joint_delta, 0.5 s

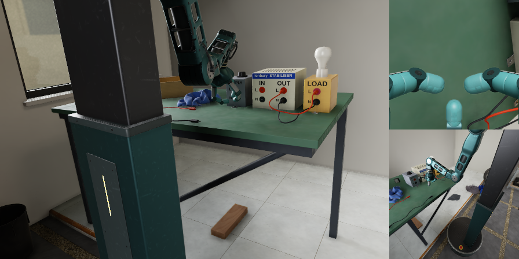R joints -16 12 102 23 -109 68, 484 117 70, 43 -13 -89, 58 -72 38, 26, tips 0 -21 137, 19 11 136, -18 11 136. Torso joints 804. Base. Camera -435 -523 305, 70 65 -30, 66 -74 -8

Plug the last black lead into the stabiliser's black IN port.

R444438557594548768500t500500500i501500500m500500500 B500500500
